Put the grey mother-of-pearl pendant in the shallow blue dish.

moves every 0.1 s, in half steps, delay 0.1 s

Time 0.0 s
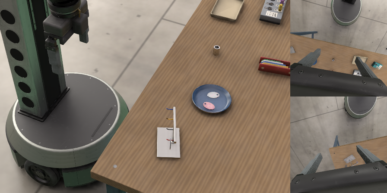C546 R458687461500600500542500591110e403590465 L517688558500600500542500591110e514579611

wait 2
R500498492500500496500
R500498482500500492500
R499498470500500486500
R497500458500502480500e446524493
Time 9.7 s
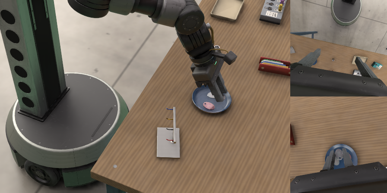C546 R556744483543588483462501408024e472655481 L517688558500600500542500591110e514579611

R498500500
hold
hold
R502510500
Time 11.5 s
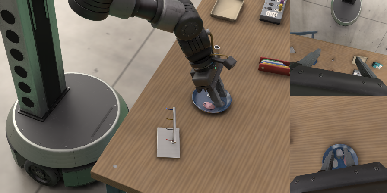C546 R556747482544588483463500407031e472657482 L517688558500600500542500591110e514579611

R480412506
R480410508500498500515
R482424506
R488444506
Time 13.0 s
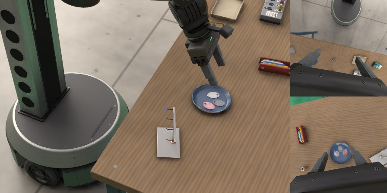C546 R551724484544588483464500407070e466643474 L517688558500600500542500591110e514579611

done
